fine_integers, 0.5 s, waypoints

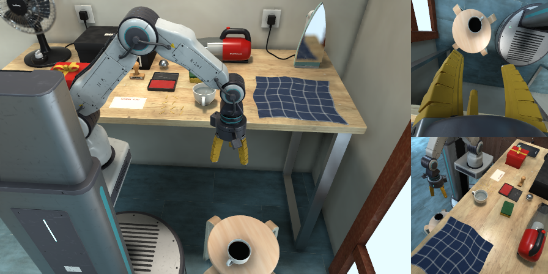R 69 -449 865, 0 -2 -100, -43 90 -2, 79. Camera -616 -419 1521, 76 5 -65, 7 -100 0
6878,-44878,86544,6867,-30617,375,7874

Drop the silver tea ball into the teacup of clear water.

16152,-39669,94387,13175,-28496,505,7275
